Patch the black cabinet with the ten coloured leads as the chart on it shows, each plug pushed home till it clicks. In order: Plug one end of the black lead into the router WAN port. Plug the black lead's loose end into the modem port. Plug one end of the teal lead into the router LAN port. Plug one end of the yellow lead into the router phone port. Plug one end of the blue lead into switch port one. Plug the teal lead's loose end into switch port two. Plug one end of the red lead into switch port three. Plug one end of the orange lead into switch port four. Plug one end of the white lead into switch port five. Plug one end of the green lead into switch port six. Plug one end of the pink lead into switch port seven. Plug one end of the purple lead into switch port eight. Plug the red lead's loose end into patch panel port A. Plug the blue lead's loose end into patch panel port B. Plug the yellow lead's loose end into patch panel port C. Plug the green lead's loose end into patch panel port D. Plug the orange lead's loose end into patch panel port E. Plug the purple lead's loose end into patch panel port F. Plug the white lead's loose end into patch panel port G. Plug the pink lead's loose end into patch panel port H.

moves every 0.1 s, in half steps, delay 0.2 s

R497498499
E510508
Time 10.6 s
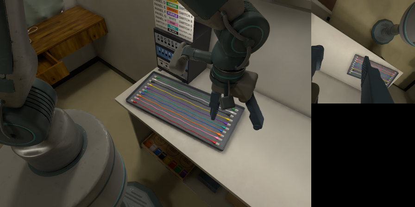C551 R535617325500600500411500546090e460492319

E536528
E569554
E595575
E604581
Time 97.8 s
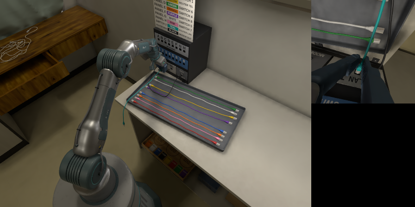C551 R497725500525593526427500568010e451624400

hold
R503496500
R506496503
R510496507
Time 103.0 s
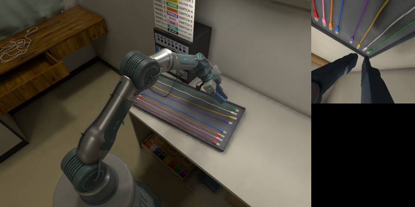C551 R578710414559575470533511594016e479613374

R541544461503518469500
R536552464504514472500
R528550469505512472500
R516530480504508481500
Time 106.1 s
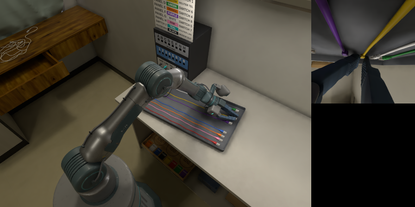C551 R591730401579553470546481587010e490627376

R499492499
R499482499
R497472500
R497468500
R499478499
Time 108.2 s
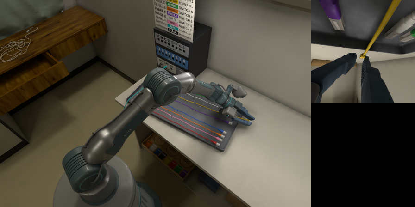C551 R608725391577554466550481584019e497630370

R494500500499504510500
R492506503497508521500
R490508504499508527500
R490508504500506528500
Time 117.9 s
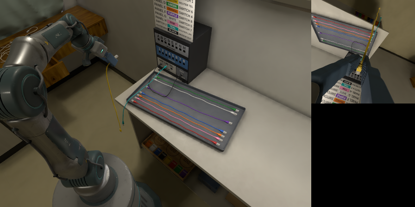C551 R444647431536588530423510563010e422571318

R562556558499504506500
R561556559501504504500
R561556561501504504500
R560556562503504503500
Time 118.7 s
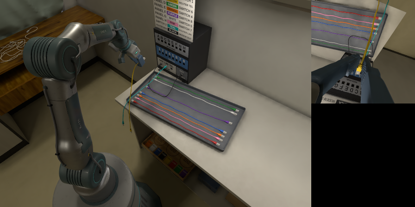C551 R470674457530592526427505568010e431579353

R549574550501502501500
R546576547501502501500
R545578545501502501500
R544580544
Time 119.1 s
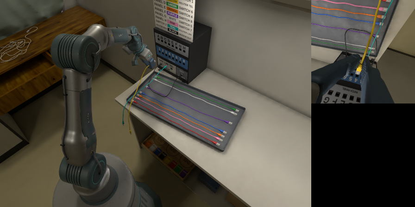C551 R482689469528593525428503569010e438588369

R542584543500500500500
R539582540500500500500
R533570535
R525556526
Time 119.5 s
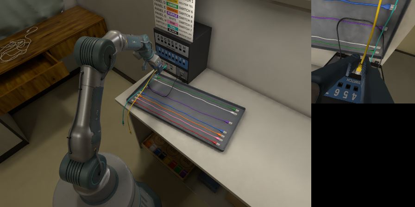C551 R492708478527593524429503570010e446601383

R519546520
R517540514
R511524509
R503508503
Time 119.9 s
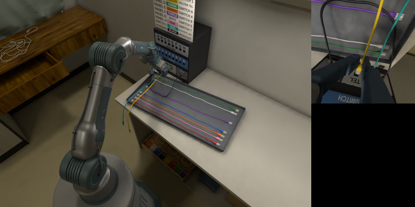C551 R498722485527593524429503570010e451612392

hold
hold
hold
hold
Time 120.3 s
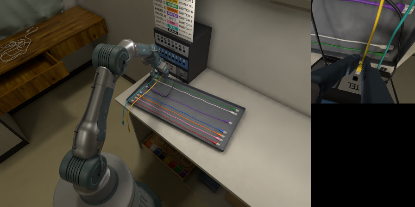C551 R499725486527593524429503570010e452615394

hold
R511496509501500504500
R521494519501500507500
R521496519500500506500
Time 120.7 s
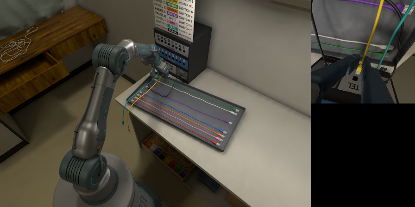C551 R499725486527593524429503570010e452615394

R514496514
R508496509
R508494506
R507496504
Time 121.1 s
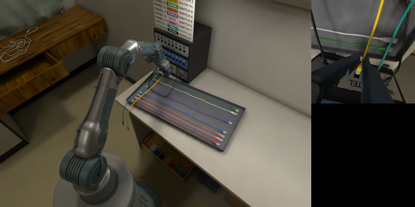C551 R503725490524594524429500570010e455619396

R507496504
R507498504
R507496504
hold
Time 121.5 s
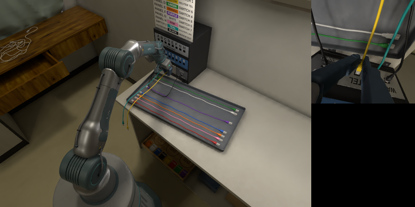C551 R504725492524594524429500570010e455621397

hold
hold
hold
R507496504
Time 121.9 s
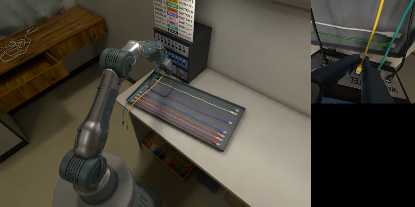C551 R505725492524594524429500570010e456622397

R511496509
R514496511
R515496513
hold
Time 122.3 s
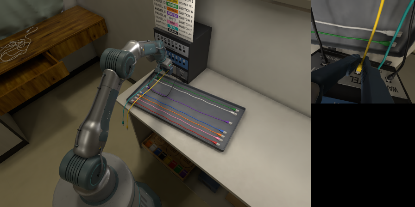C551 R505725493524594524429500570010e456623398

R513494510
hold
hold
hold
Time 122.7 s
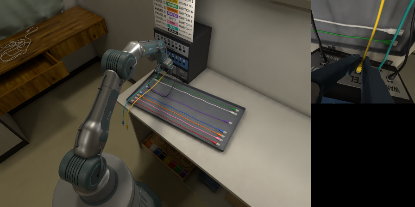C551 R506725494524594523429501570010e457625398

R513492510
R515492513
R515492513
R514492511
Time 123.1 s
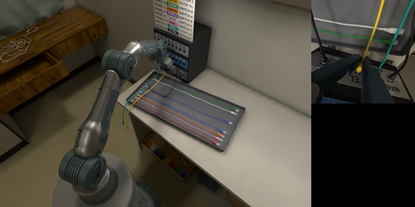C551 R506725494524594523429501570010e457625399

R507492504
R500492497
R499492496
hold
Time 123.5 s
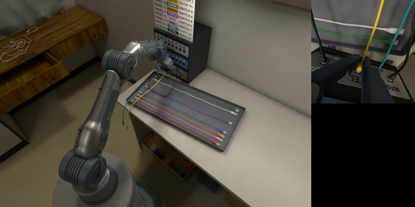C551 R506725494524594523429501570009e457625399

hold
R499492496503502500510
R499494496501502499506
hold
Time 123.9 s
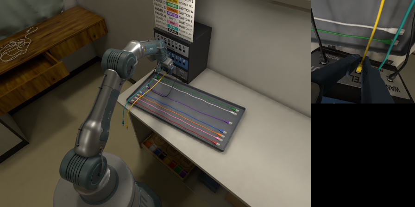C551 R507725494524594524429500570010e457624398

R499494496500500500500
R500494497
R499488496
R493474493
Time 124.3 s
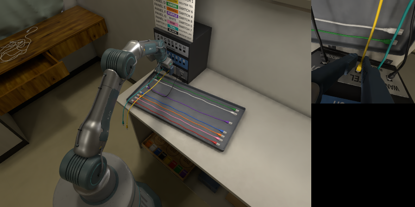C551 R506725494524594524429500570016e456623398

R485450487
R483434477
R490436442496504501500
R501450404489510503500
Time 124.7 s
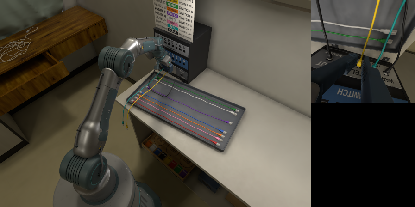C551 R504718492524594524429500570016e455620396

R514466384486514503500
R525478379486518503500
R536488378485524502500
R545494380484528500500
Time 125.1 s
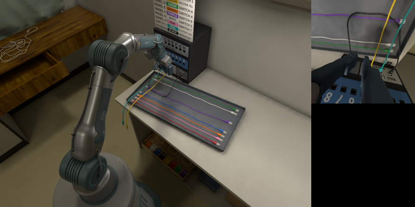C551 R505709473524596516434504575016e453606386

R554498384485532496500
R562500387487534493500
R570500391489536491500
R574500395489538487500
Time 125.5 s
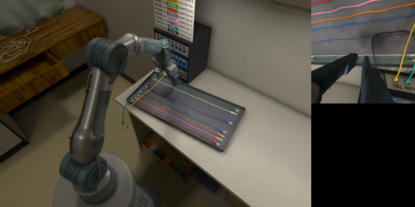C551 R515708449527596501451512586016e455598376

R577500397490540484500
R579500399492542482500
R582502401493542478500
R581500403494542476500
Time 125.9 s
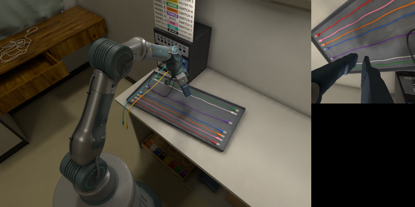C551 R531708427534593487478521595016e460596370

R580502407495542473500
R579502412498540468500
R571502421499538466500
R564502430499534466500
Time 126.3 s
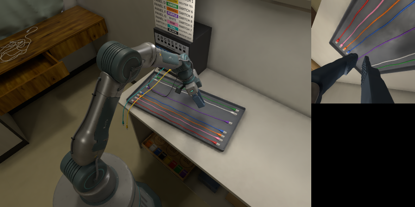C551 R548709407543586472512525596016e466597367

R556502440501530466500
R550506449502526465500
R543514457504522466500
R538524461505518467500
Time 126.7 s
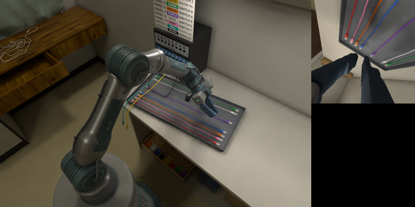C551 R561710393554574461540518590016e472600366

R534534466505516468500
R530540469506514469500
R527544474509510470500
R524540478509508473500
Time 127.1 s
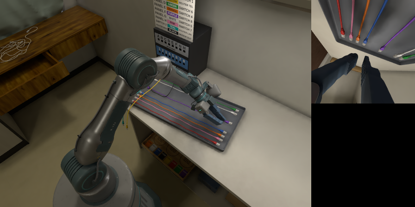C551 R569716385564562455554504584016e477605368

R515524486507504482500
hold
R499498499
R499498499
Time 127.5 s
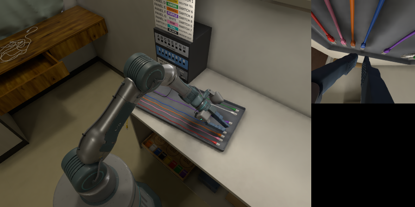C551 R574723381571554455558491581016e483613371

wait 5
R497496500
hold
hold
hold
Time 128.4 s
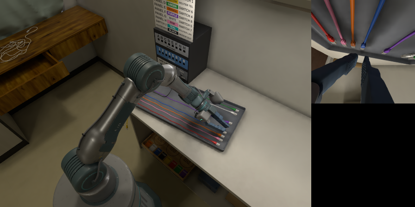C551 R574723381571554455558491581016e483613371

R489502491490500507514
R481506483480500514500
R477510480475502517500
R479512481477502517500
R486514488486500511500
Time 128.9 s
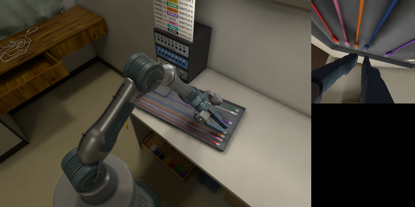C551 R572724380569554451558500581016e483613371

R493512495494500505500
R497512499
R498510501
R502506504
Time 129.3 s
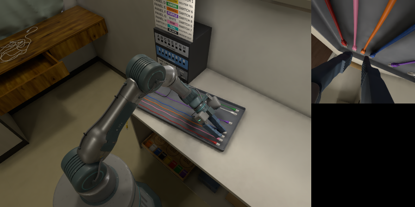C551 R569727377564554445558514580030e484616373

R506500508
R507498512
R507496512
R502490505
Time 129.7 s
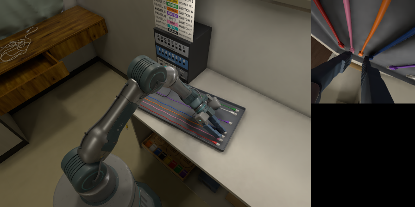C551 R570729378563554445558514580030e485618374

R500484500
R497480499
R500480500501500497485
R507482506509498491500
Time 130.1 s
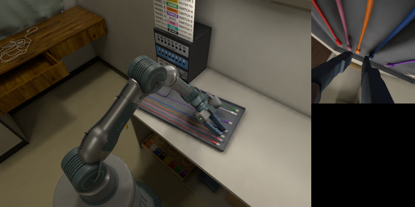C551 R571728380564554445558514580030e485618374

R514484511519494485500
R516486514525494483500
R516488516524494486500
R511492509516496491500
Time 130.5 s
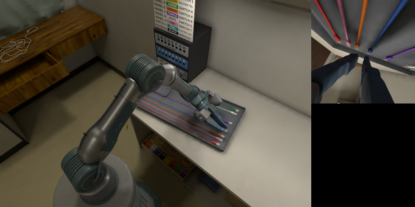C551 R572724381568554450557505582015e483615373

R504494502
hold
hold
hold
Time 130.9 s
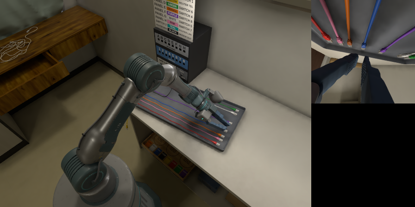C551 R575723383573554458555491583015e483613371

R500512500503496497500
R500526500506490495500
R499526499
R499516499
R499512501
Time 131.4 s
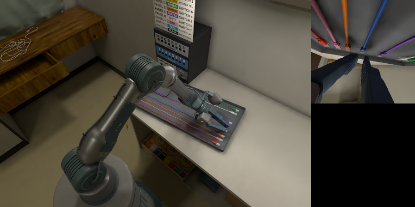C551 R575727383575554462551488585015e484614371

R497512500501500499500
R497508497507500496500
R497502497513500494500
hold
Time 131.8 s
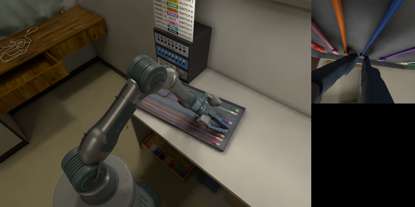C551 R575730383576554463551487585015e485616372

R497498497504500498500
hold
R499500499500500500494
hold
